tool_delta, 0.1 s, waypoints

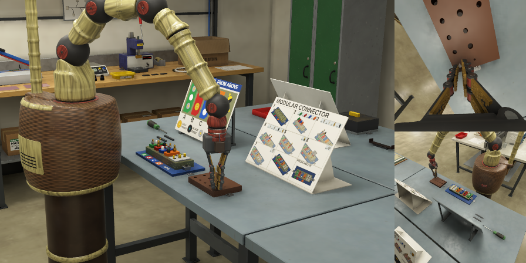R 67 680 1832, -1 100 0, 98 1 21, 8. Base. Camera 725, 0 26 97, 100 0 0

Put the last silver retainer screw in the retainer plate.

R505498465500500499492 B500500500
